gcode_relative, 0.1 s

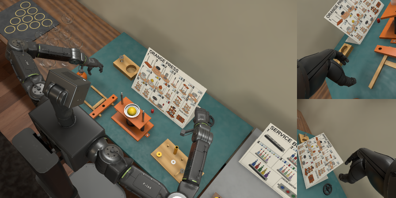R 542 -316 376, 34 24 -91, 75 52 42, 19, tips 12 18 104, 13 61 105, 5 36 62, -8 33 56, -18 33 50. L 480 345 148, -1 0 -100, -92 38 1, 49, tips 13 -8 105, 20 -70 106, 6 -70 105, -8 -33 55, -18 -33 50. Base. Camera -141 -567 1622, 41 32 -85, 68 -73 5

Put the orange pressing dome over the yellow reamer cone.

T1 G91 G1 X0.0 Y0.3 Z0.1
T2 G91 G1 X-5.4 Y20.4 Z-7.8 A0.0 B0.0 C0.0 S48.7
